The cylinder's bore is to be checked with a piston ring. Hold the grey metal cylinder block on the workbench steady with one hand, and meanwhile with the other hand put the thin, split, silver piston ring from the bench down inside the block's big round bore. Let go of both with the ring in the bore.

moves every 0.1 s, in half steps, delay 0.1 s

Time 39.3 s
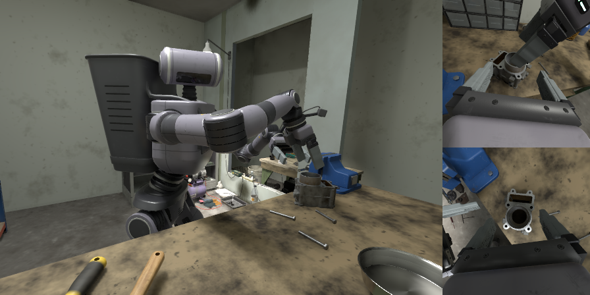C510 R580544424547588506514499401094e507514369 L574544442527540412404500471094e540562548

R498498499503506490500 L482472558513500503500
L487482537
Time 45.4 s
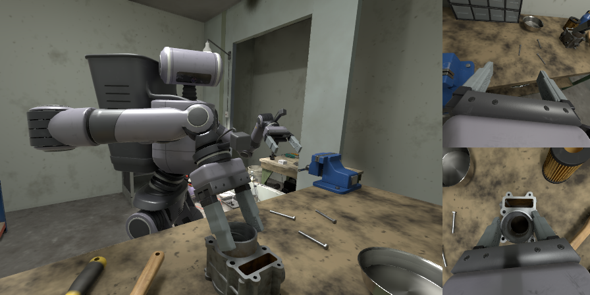C510 R516555331538584461429499430065e423515359 L570539454526547416404500471094e543557557

hold
R499506502503500500500
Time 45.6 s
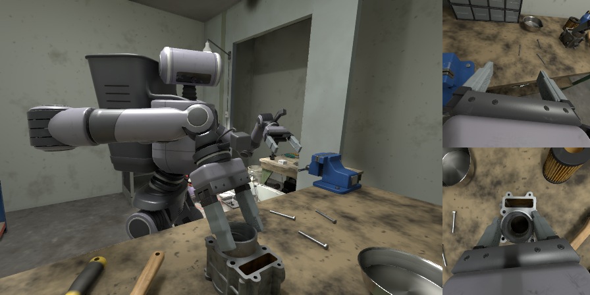C510 R516555331538584461429499429066e423515359 L570539454526547416404500471094e543557557

R500504500
hold
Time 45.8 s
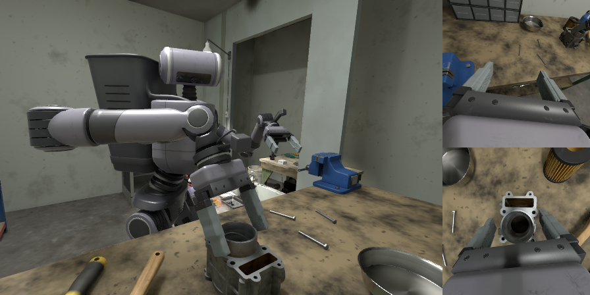C510 R516556331538584462429500429094e423515359 L570539454526547416404500471094e543557557

hold
hold
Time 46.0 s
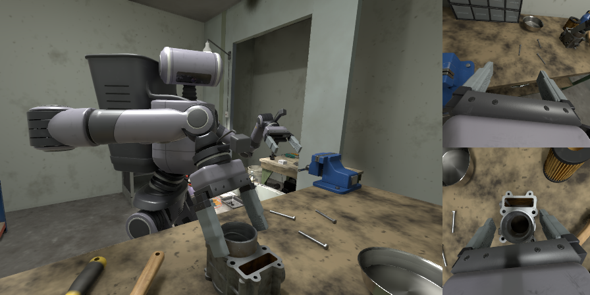C510 R516556331538584462429500429094e423515359 L570539454526547416404500471094e543557557

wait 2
R500498500
R497490503
R495478506
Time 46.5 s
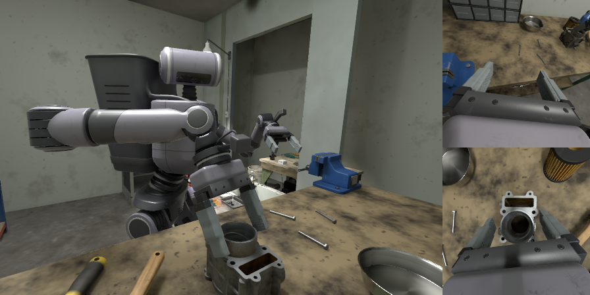C510 R516556331538584462429500429094e423515359 L570539454526547416404500471094e543557557

R489460509
R483444517e492510504
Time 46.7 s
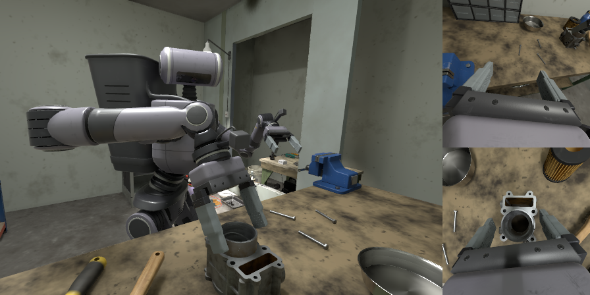C510 R515553332538584462429500429094e422515359 L570539454526547416404500471094e543557557

R471432531
R462426539
